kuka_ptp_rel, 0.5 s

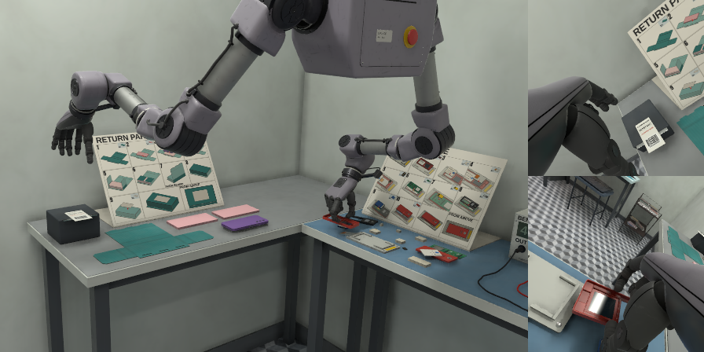R joints -11 18 92 55 -87 -92, 272 -285 38, -9 -1 -100, 0 100 -1, 26, tips 15 19 109, 23 75 110, 5 45 63, -12 43 56, -28 39 51. L joints 22 23 86 24 -72 -2, 592 425 266, 0 0 -100, -100 0 0, 96, tips 15 12 123, 26 -105 124, 5 -106 125, -16 -106 122, -40 -102 103. Torso joints 730. Base. Camera -837 968 607, 74 -62 -25, -63 -77 4

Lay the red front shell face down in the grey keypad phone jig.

R: PTP_REL {A1 -17.50, A2 5.72, A3 9.95, A4 5.65, A5 12.07, A6 3.45}
R: GRIP(11.3)
L: PTP_REL {A1 0.07, A2 0.01, A3 -0.06, A4 0.01, A5 0.00, A6 -0.03}
